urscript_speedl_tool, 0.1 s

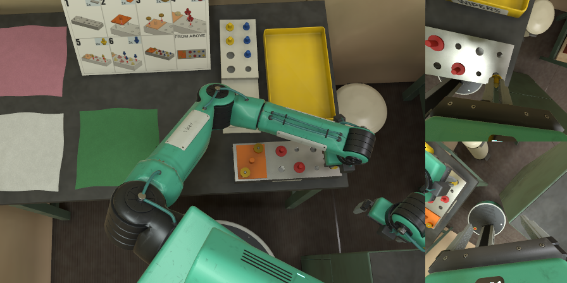R 413 1127 91, 0 100 0, 82 0 -57, 110. L 361 1284 277, 0 100 0, 100 0 7, 12. Base. Camera 2221, 0 97 26, 100 0 0

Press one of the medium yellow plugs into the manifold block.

speedl(in_tool([0.000, 0.000, 0.000, 0.00, 0.00, 0.00]), a=5) # right
rq_move(0) # right
speedl(in_tool([0.006, -0.007, 0.032, 0.00, 0.00, 0.00]), a=5) # left
rq_move(255) # left
set_base([0.000, 0.000, 0.00])
